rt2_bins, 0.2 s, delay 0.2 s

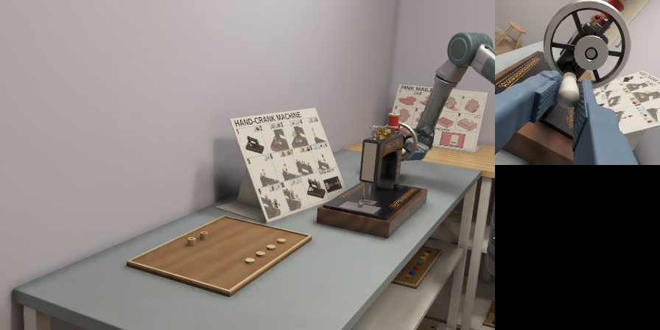R 424 -236 150, 42 91 2, 84 -40 37, 19. Base. Camera 736 1696 521, 9 -97 -23, -99 -10 5

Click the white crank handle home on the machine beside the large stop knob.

0 129 131 128 128 128 128 217 128 128 128
